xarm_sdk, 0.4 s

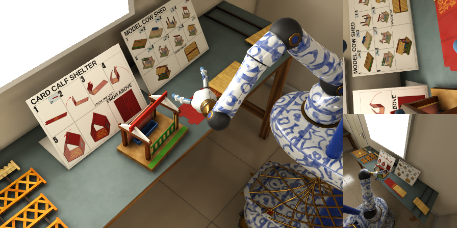R 445 301 187, 77 -51 -38, -8 52 -85, 142, tips 0 -82 147, 71 41 147, -71 41 147. Base. Camera -174 1122 1207, 44 -49 -75, -74 -67 0
arm.set_servo_cartesian([445.2, 300.6, 186.5, -113.8, 21.1, -132.4])
arm.set_gripper_position(850)
arm.move_thumb(0.0, -81.7, 146.7)
arm.move_index(71.1, 41.0, 146.6)
arm.move_middle(-71.3, 41.1, 146.7)
base.move(0.0, 0.0, 0.0)

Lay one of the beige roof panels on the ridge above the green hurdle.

arm.set_servo_cartesian([461.6, 223.4, 162.4, -134.2, 25.2, -165.3])
arm.move_thumb(0.0, -82.0, 146.7)
arm.move_index(71.1, 40.9, 146.6)
arm.move_middle(-71.3, 41.0, 146.7)
base.move(0.1, 0.1, 0.0)
